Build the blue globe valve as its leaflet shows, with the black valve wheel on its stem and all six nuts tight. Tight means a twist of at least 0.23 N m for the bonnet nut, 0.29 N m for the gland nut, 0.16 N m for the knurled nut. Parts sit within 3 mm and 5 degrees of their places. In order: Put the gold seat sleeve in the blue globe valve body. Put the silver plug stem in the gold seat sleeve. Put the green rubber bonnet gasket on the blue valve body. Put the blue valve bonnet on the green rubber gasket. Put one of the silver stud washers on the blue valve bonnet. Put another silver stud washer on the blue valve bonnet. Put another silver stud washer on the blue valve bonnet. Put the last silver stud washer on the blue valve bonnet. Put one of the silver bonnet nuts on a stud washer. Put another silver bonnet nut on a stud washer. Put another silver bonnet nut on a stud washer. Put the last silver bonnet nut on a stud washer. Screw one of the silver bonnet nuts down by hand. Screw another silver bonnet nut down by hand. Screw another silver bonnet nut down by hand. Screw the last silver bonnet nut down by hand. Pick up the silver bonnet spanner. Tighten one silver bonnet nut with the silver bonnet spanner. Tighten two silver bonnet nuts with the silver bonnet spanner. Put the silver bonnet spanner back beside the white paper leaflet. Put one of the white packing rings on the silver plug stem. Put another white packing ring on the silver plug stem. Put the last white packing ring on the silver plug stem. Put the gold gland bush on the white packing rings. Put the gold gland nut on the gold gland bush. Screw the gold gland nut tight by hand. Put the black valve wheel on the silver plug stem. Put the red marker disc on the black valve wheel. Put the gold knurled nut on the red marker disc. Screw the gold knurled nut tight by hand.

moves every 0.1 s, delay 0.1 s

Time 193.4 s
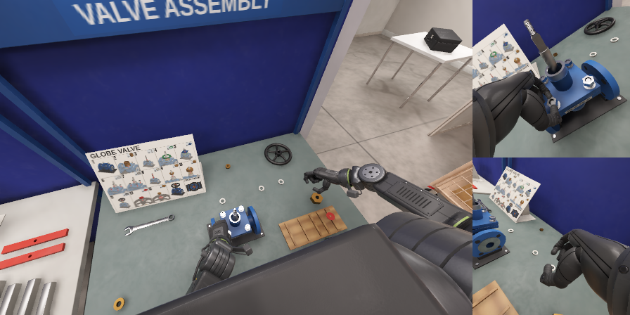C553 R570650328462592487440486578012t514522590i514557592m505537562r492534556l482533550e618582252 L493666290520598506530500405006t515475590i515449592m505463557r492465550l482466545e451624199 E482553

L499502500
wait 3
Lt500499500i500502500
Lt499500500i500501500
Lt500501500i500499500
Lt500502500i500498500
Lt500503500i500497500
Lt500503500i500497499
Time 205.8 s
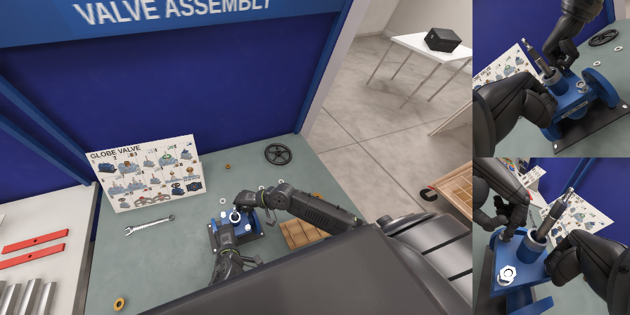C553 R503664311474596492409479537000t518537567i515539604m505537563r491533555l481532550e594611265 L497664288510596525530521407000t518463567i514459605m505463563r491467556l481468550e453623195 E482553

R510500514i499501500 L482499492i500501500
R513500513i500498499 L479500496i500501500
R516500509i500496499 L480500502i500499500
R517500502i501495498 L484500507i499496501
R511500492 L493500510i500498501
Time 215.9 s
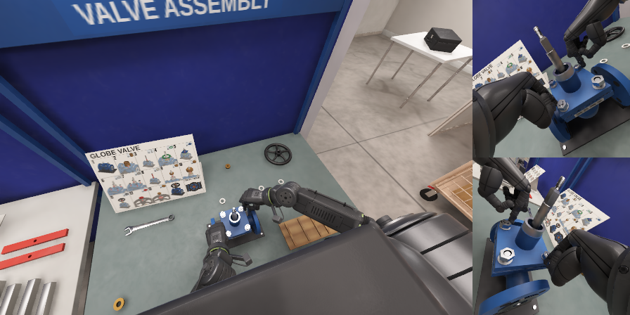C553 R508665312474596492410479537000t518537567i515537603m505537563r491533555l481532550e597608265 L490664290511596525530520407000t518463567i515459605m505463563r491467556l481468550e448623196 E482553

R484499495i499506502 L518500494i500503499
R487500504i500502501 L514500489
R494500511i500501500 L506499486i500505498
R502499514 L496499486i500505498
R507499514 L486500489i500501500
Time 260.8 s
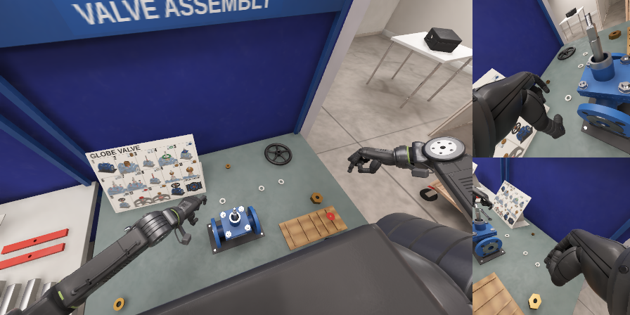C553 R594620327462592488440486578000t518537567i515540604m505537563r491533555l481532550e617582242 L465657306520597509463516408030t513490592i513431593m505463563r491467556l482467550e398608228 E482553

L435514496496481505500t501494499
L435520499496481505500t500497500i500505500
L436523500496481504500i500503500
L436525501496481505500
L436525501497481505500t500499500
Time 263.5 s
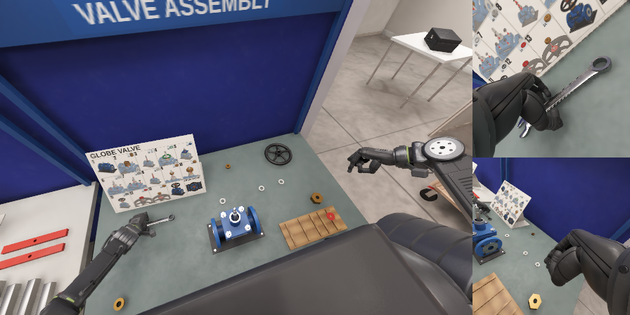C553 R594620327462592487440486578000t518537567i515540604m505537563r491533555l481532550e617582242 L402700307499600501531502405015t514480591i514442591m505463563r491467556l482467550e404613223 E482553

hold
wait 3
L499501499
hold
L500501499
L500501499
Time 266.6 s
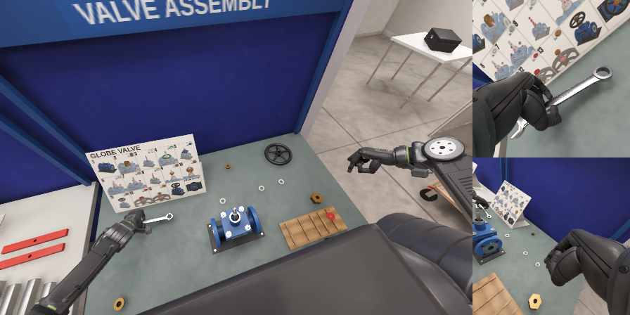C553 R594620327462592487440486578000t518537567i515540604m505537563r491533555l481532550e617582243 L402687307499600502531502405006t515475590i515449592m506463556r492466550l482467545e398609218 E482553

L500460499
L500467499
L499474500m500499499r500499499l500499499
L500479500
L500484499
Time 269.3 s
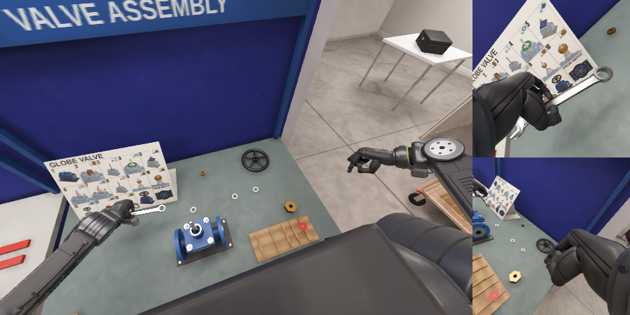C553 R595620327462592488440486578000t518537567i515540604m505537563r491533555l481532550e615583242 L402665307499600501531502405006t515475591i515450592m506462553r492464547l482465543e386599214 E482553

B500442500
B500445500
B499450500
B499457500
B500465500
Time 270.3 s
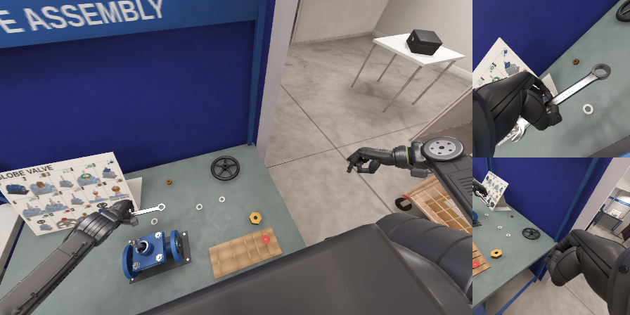C553 R594620327462592487440486578000t518537567i515540604m505537563r491533555l481532550e616582242 L401665307499600501531502405006t516474591i515450592m506462553r492464547l482465543e387599214 E482553

hold
hold
hold
hold
hold
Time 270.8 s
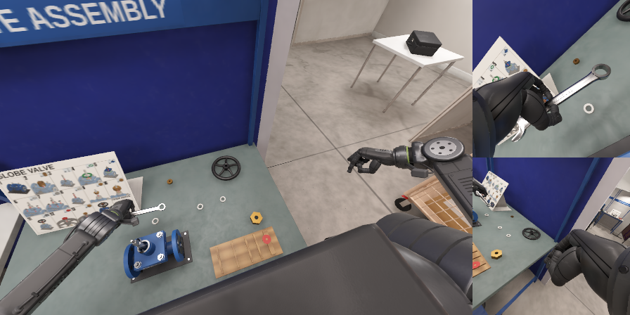C553 R594620327462592487440486578000t518537567i515540604m505537563r491533555l481532550e617583242 L402665307499600501531502405006t516474591i515450592m506462553r492464547l482465543e389599214 E482553

hold
L506497501500499500500
L516494504
L529492508500498500500
L539492511500497500500
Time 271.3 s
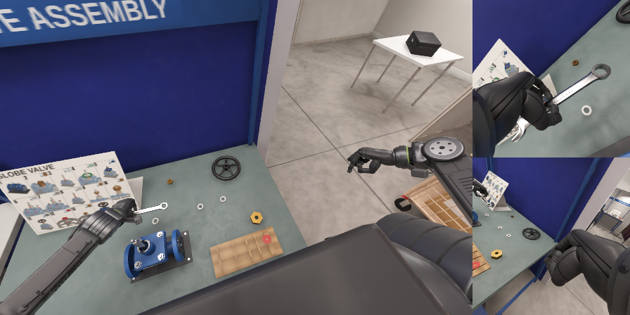C553 R595620327462592488440486578000t518537567i515540604m505537563r491533555l481532550e618583243 L406664308499600501532502405006t516474591i515450592m506462553r492464547l482465543e390600215 E482553

L547496512500496500500
L551501513500495500500
L552509512500495500500
L551515512500495500500
L549522510501496500500e538524519
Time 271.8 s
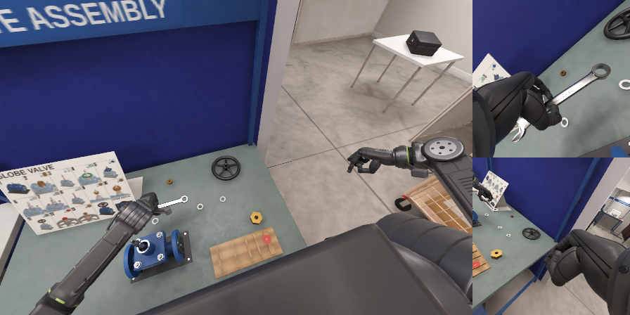C553 R594620327462592487440486578000t518537567i515540604m505537563r491533555l481532550e617582242 L426664314499600501538501408006t516474591i515450592m506462553r492464547l482465543e401611222 E482553

L548526509501496500500e538521518
L546529508501496500500
L545530508500495500500
L545530506500495500500
L546530504500495499500
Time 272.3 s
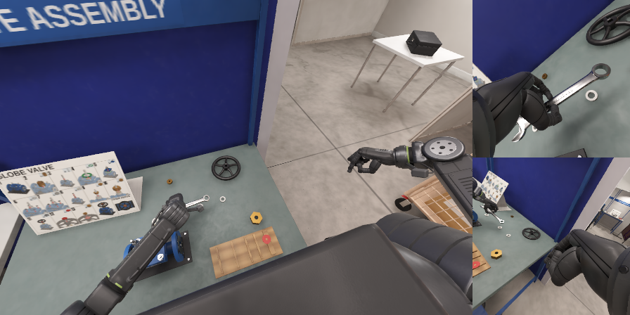C553 R594620327462592487440486578000t518537567i515540604m505537563r491533555l481532550e617582242 L447677318499600501545502411006t516474591i515450592m506462553r492464547l482465543e419620230 E482553

L546529498501496499500
L545528491501496500500
L539524479500496500500t500493496i501504499e530506496
L530519469500496500500e520505487
L517516464500496500500e509504480
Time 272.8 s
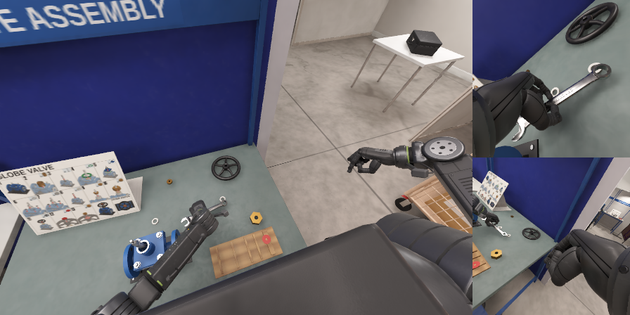C553 R594620327462592487440486578000t518537567i515540604m505537563r491533555l481532550e617582242 L466689315499600501551502414006t515474591i515449592m506462553r492464547l482465543e436625233 E482553

L505515465
L495514472500498500500
L491512480
L492509489
L495508495
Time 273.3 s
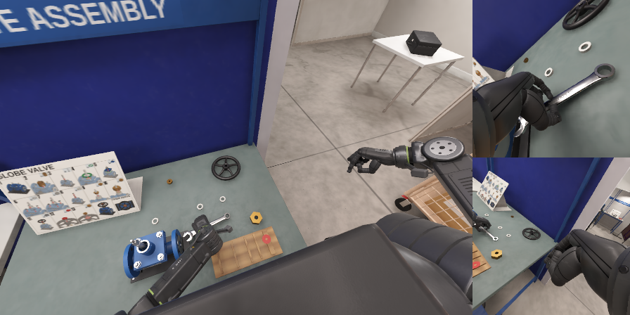C553 R594620327462592488440486578000t518537567i515540604m505537563r491533555l481532550e617582243 L467696303499600502554502416006t515474591i516449593m506462553r492464547l482465543e438626225 E482553

L498506499
L499505500
L499503499
Lt501496498i500504498
Lt500499499i500501499
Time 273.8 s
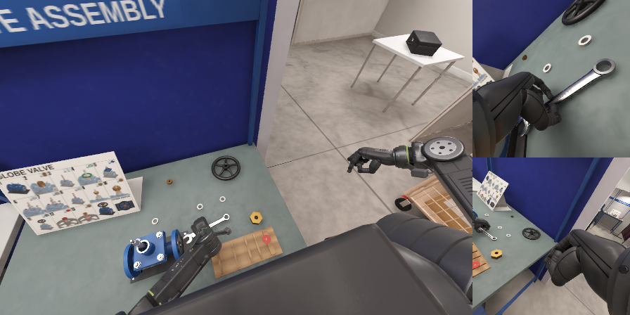C553 R594620327462592488440486578000t518537567i515540604m505537563r491533555l481532550e617582242 L466698302499600501554502416006t515474590i516449593m506462553r492464547l482465543e438626225 E482553

L499500499t500501500i500499500
Lt500501500
Lt500502500i500498500
Lt500503500i500497500
Lt499506501i499493500m500500501r500500501l500501501
Lt499504500i499494499m500501504r500501504
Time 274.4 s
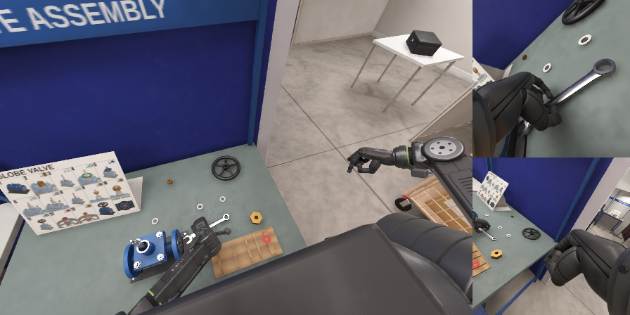C553 R594620327462592488440486578000t518537567i515540604m505537563r491533555l481532550e617582242 L466698302499600501554502416009t515476590i515446593m506462553r492464547l482465543e438626225 E482553

Lm500500505r500501503l500501502
Lm500500505r500501505l501502503
Li499500500m500500505l501501504
Lm500501504r500501504
Li500501500r500500502l500500502
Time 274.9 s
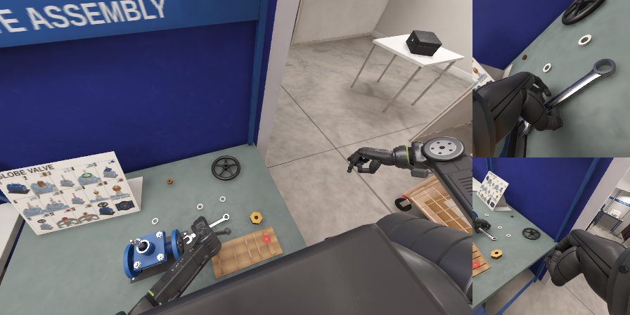C553 R594620327462592488440486578000t518537567i515540604m505537563r491533555l481532550e617582242 L466698302499600501554502416016t514480590i514441592m506463560r492466553l482467547e438626225 E482553

hold
Ll500500501
Ll500500501
E502500
E519504
E548510
E579516
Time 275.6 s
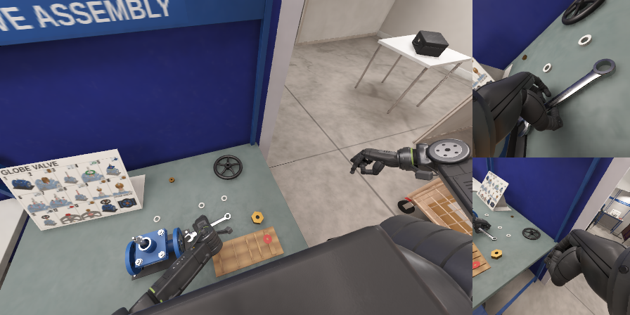C553 R598620323462592489443486581000t518537567i515540604m505537563r491533555l481532550e617582238 L469698304499600501550502414015t514480590i514441592m506464562r492466555l482467550e437626227 E484553

E598520
E597520
E575515
hold
hold
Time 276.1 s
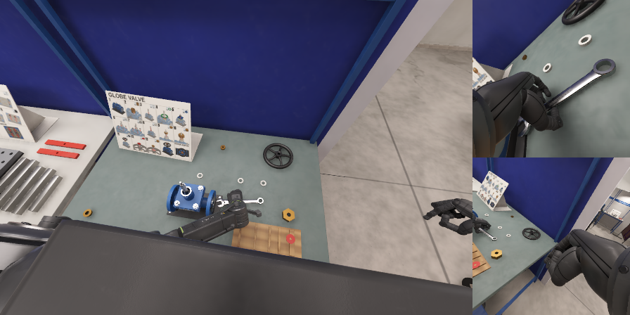C558 R628618272461592507484486598000t518537567i515540604m505537563r491533555l481532550e608581187 L504697311500600502507502400015t514480590i514441592m506464562r492466555l482467550e442624257 E510559

hold
hold
hold
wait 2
L499485503
L498471509
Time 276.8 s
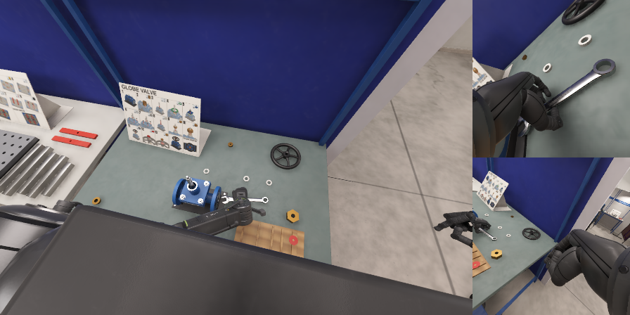C559 R630618267461592509488486598000t518537567i515540604m505537563r491533555l481532550e607581183 L508696311500600502503502400015t514480590i514441592m506464562r492466555l482467550e443624259 E513559

L494459522
L491455535e487495520
L488454545e488493528
L486455549e490491531
L483457549e489490530
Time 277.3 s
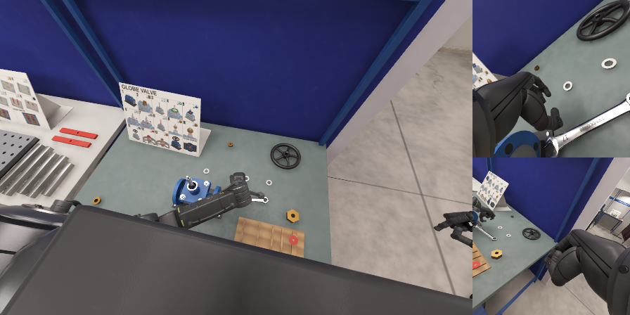C559 R630618267461592509488486598000t518537567i515540604m505537563r491533555l481532550e607581183 L505678324500600502503502400015t514480590i514441592m506464562r492466555l482467550e438623265 E513559

L478459548e487489529
L469464545e480487525
L458470541e473486520
L448478534e464484513
L440486527501500499500e458483506
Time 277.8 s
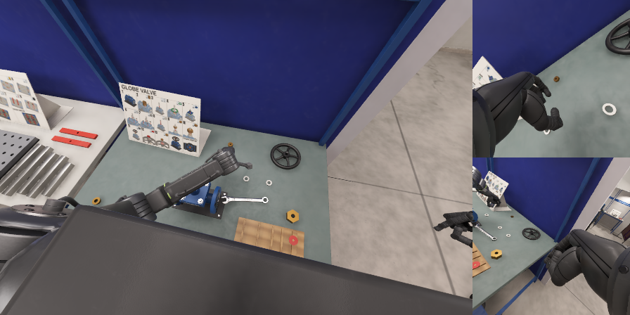C559 R630618267461592509488486598000t518537567i515540604m505537563r491533555l481532550e606581183 L492663344500600501503501400015t514480590i514441592m506464562r492466555l482467550e431618276 E513559

L436493520501501498500e453480499
L433497516500503497500e450477495
L432499515500507496500e447472494
L432499514500510494500e446466494
L431497512501511492500e447460494
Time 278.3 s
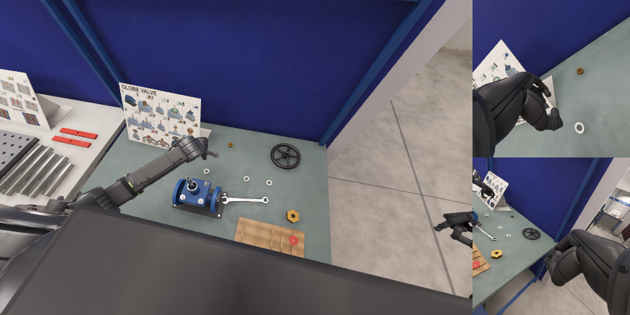C559 R630618267461592509488486598000t518537567i515540604m505537563r491533555l481532550e607581183 L465661353504600501498501400015t514480590i514441592m506464562r492466555l482467550e410608277 E513559

L431494507501512491500
L432487500501512491500
L435480492501512491500
L441472482501512492500
L448468475501512492500
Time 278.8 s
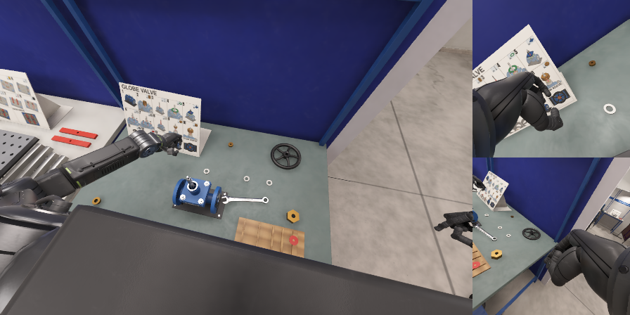C559 R630618267461592509488486598000t518537567i515540604m505537563r491533555l481532550e607581183 L436656354517599500479504402015t514480590i514441592m506464562r492466555l482467550e388587274 E513559

L461471475500510493500
L473477480500507495500
L482483483500505496500
L485485484499505497500
L486486484499504497500
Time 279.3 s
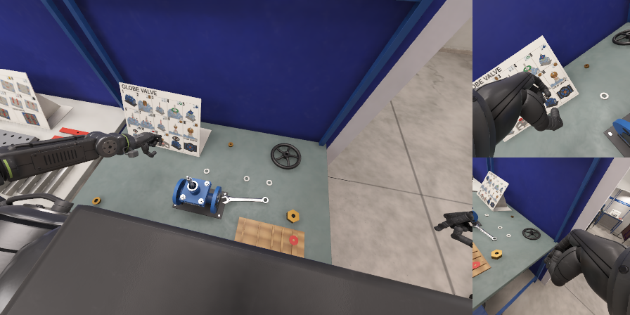C559 R630618267461592509488486598000t518537567i515540604m505537563r491533555l481532550e607581183 L422645345525597499467507406015t514480590i514441592m506464562r492466555l482467550e377560272 E513559

L487487486499504497500
L488488487500504497500
L489488490500504498500
L489488490500503498500
L489489490500503498500
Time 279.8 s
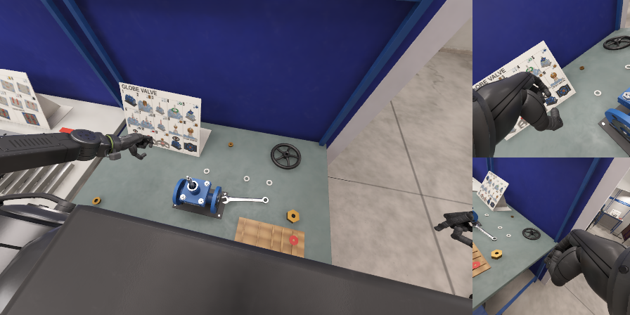C559 R630618267461592509488486598000t518537567i515540604m505537563r491533555l481532550e607581183 L417639340528596497462508408015t514480590i514441592m506464562r492466555l482467550e376549271 E513559

L490490489500503497500
L490490489500503497500
L489489488500504497500
L482482481500506496500
L472472472500509494500
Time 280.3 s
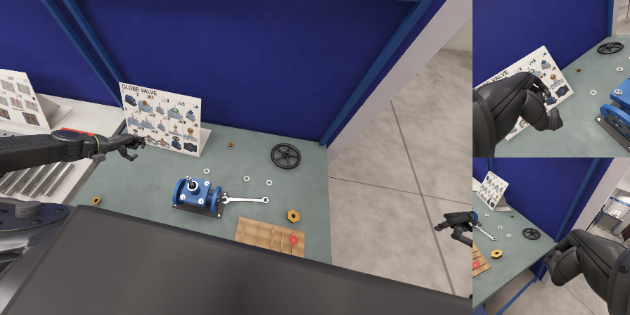C559 R630618267461592509488486598000t518537567i515540604m505537563r491533555l481532550e607581183 L412634335532595495457510410015t514480590i514441592m506464562r492466555l482467550e375546266 E513559

L467466466500510493500e495492458
L467466466500510493500e497495458
L473472471500507495500e499498463
L479478478e500500472
L487486486e500502481
